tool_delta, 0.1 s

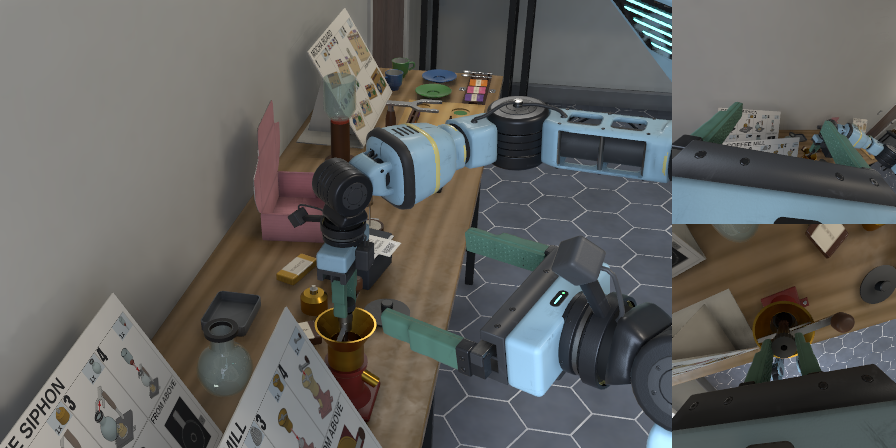R 1 791 1127, 1 100 0, 35 0 94, 31. L 79 392 586, -76 7 65, 63 -16 76, 110. Base. Camera 1792, -1 50 87, 100 2 0

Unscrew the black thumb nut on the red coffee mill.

R500500500500500555512 L500500500 B500500500
